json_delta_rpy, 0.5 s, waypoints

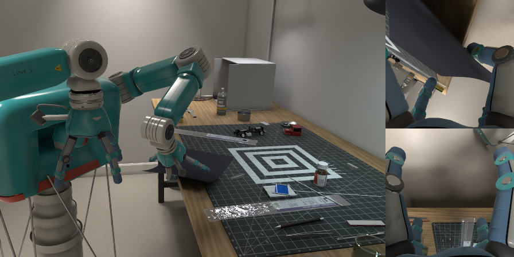R 439 -174 953, 0 0 -100, 0 100 0, 126, tips 0 -73 123, 72 0 123, 0 72 123, -72 0 123. L 391 191 811, -14 64 -76, 16 -74 -66, 60, tips 0 37 123, 96 0 108, 0 -37 123, -93 0 111. Camera 923 -551 1228, -52 80 -31, 83 55 3

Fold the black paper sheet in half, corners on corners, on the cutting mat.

{"right": {"position": {"x": 0.1, "y": 0.1, "z": -0.1}, "rotation": {"roll": 0.0, "pitch": -0.1, "yaw": 0.0}}, "left": {"position": {"x": 0.6, "y": -0.4, "z": 3.4}, "rotation": {"roll": 0.0, "pitch": 0.0, "yaw": 0.1}, "grip": 0.41, "thumb": {"thumb_x": 0.0, "thumb_y": -4.0, "thumb_z": 0.0}, "index": {"index_x": 0.1, "index_y": 0.0, "index_z": -0.1}, "middle": {"middle_x": 0.0, "middle_y": 5.0, "middle_z": -1.0}, "ring": {"ring_x": -2.6, "ring_y": 0.0, "ring_z": -2.6}}}
